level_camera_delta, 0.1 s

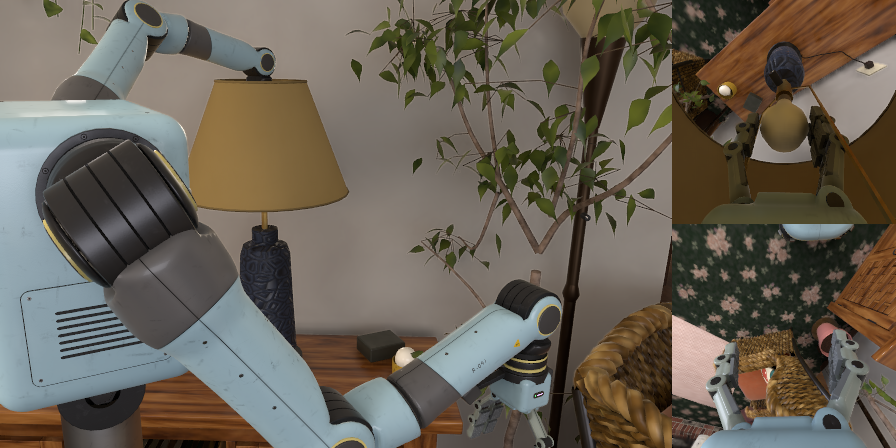R 256 542 707, -1 100 -1, -47 0 88, 104. L -180 227 1438, 3 100 3, -80 0 60, 63. Camera 812, 0 27 96, 100 -1 0

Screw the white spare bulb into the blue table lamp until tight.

R500500500 L499501501500500500489
